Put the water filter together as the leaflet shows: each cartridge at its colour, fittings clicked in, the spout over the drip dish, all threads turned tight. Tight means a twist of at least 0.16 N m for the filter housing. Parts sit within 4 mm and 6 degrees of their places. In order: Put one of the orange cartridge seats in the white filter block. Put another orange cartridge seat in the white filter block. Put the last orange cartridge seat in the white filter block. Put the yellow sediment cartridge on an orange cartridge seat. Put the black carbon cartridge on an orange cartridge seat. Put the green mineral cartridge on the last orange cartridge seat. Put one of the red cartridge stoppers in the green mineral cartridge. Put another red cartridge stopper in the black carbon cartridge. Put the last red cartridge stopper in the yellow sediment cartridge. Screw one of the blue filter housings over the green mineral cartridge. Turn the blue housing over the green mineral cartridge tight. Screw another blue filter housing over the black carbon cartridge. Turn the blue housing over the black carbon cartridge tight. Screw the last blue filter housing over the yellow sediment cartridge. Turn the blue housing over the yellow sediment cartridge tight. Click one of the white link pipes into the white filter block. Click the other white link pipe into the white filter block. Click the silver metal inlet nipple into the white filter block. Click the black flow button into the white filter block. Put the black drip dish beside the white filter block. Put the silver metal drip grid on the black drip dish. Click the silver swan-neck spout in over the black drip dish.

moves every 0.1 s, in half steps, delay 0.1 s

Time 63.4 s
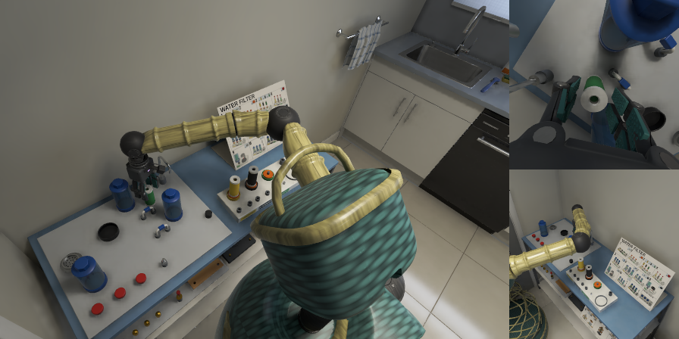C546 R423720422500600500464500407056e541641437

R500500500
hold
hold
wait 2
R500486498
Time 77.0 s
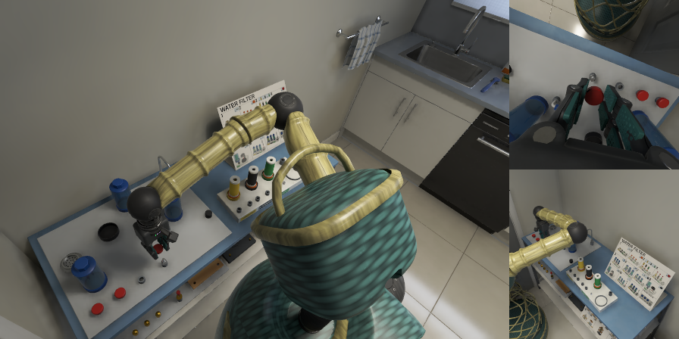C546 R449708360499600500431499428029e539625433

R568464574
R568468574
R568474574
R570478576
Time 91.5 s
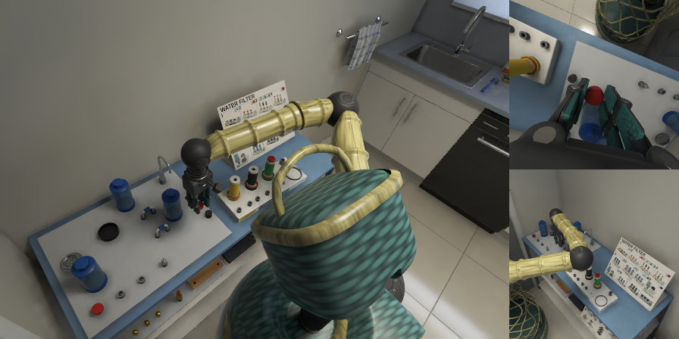C546 R478697395499600499431499428029e586626442

R568492578e598512495
R568490576e594514490
R568490578e590512486
R568492578e586514484
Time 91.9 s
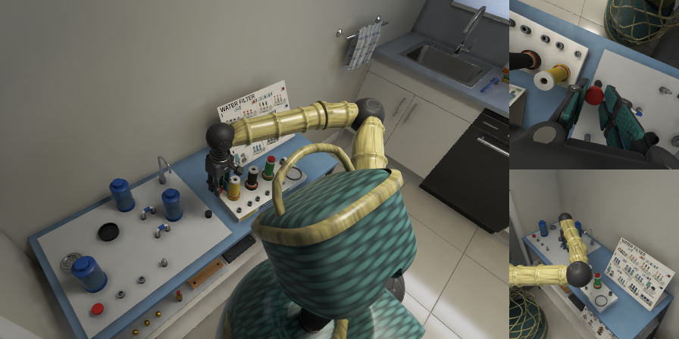C546 R493695413499600499431499428029e608628441

R566492576
R566494576
R568496576
R566498574
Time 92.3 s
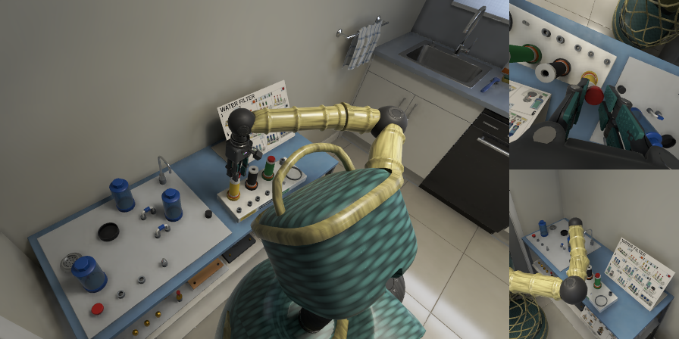C546 R508693430500600499431499428029e627631437

R560502568
R550506557e546520483
R537510543
R525512531
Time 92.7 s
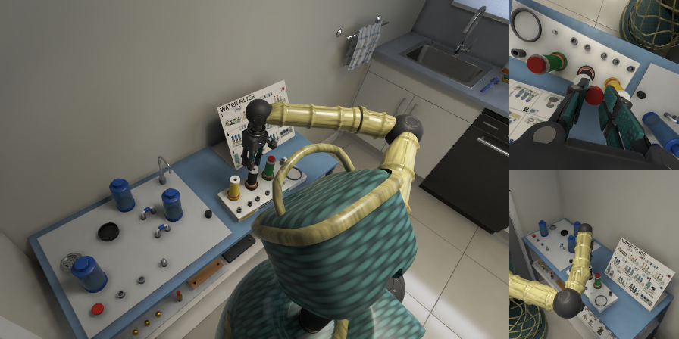C546 R521694444500600499431499428029e640635432

R514512518
R506512508
R502508502
hold
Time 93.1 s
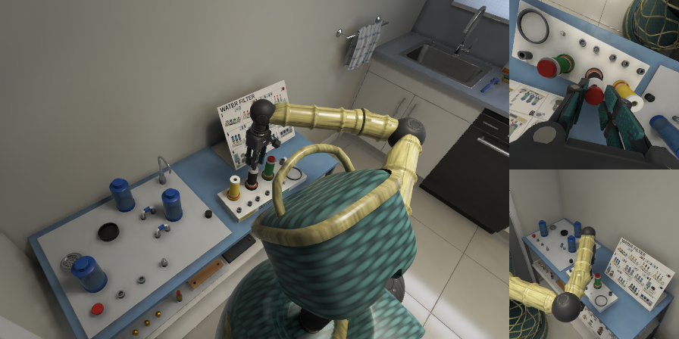C546 R524697448500600500431500428029e643637431

R500500500
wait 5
R498498498
hold
hold
hold
R500508496
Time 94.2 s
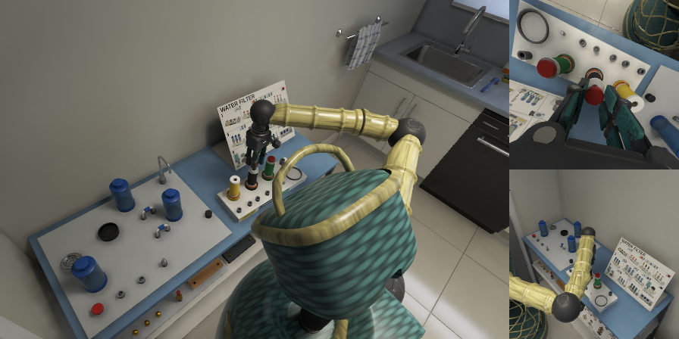C546 R524697448500600500431500428029e644637431

R500516496
R500520498
R498518498
R498518498
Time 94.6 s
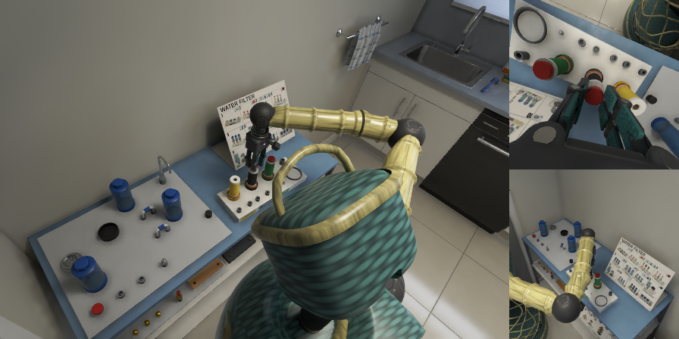C546 R524700448500600500431500428029e644638431

R500516498
R500512500
R500506500
hold
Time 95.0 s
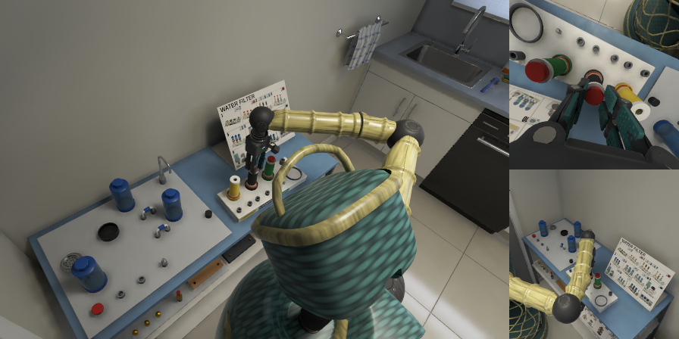C546 R524703448500600500431500428029e644639432

hold
R498500500500500500517
hold
hold
